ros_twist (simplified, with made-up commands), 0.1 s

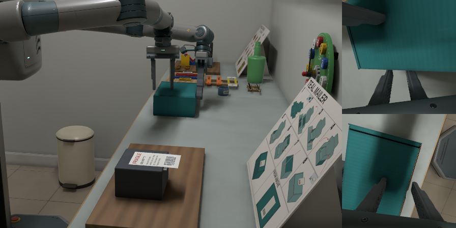R 597 148 932, 2 0 -100, -100 -2 -2, 60. L 746 144 901, -5 -46 -88, 10 88 -47, 30. Base. Camera 641 -1500 1332, -1 95 -30, 100 1 3

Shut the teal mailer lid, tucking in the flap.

right_twist: {linear: {x: -0.002, y: 0.000, z: 0.002}, angular: {x: 0.02, y: 0.04, z: 0.04}}
right_gripper: {position: 0.060}
left_twist: {linear: {x: 0.000, y: 0.000, z: 0.000}, angular: {x: 0.00, y: 0.00, z: 0.00}}
left_gripper: {position: 0.030}
cmd_vel: {linear: {x: 0.000, y: 0.000}, angular: {z: 0.00}}
